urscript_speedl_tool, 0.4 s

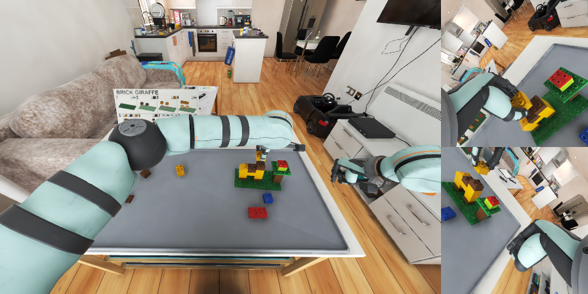R 359 396 272, 0 100 1, -10 -1 99, 0, tips 17 37 68, 14 40 104, 5 37 62. L 148 388 379, 0 100 -1, -9 -1 -100, 30, tips 12 -17 105, 18 -59 106, 3 -60 105. Base. Head 0 31. Camera 554, 0 68 73, 100 0 0

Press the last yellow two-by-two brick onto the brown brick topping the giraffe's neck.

speedl(in_tool([0.000, 0.000, 0.000, 0.00, 0.00, 0.00]), a=5) # right
rq_move(255) # right
set_thumb([0.000, 0.000, 0.000]) # right
set_index([0.000, 0.000, 0.000]) # right
set_middle([0.000, 0.000, 0.000]) # right
speedl(in_tool([0.018, -0.001, 0.034, 0.00, 0.00, 0.01]), a=5) # left
rq_move(167) # left
set_thumb([0.000, 0.000, 0.000]) # left
set_index([0.000, 0.000, 0.000]) # left
set_middle([0.000, 0.000, 0.000]) # left
set_base([0.000, 0.000, 0.000])
set_head([0.00, 0.00])
